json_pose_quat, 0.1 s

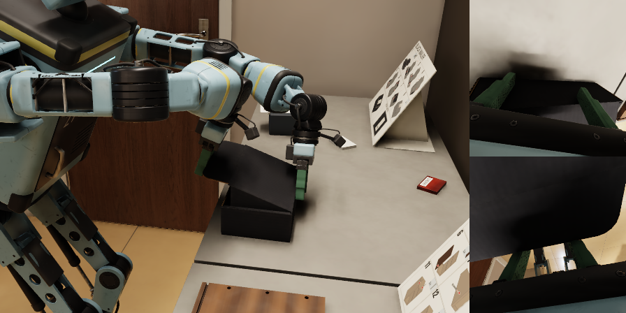R 419 -20 128, -33 -1 -94, 2 -100 0, 60. L 655 35 53, 1 -33 -94, 1 -94 33, 100. Base. Camera 719 -1086 669, -19 89 -43, 98 21 1
{"right": {"position": [0.419, -0.020, 0.128], "rotation": [0.002, 0.986, 0.008, -0.167], "gripper": 0.060}, "left": {"position": [0.655, 0.035, 0.053], "rotation": [0.167, 0.986, 0.005, 0.006], "gripper": 0.100}, "base": [0.000, 0.000, 0.000]}

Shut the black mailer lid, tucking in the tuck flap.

{"right": {"position": [0.432, -0.020, 0.110], "rotation": [0.002, 0.990, 0.001, -0.142]}, "left": {"position": [0.650, 0.032, 0.052], "rotation": [0.167, 0.986, -0.001, 0.000]}}
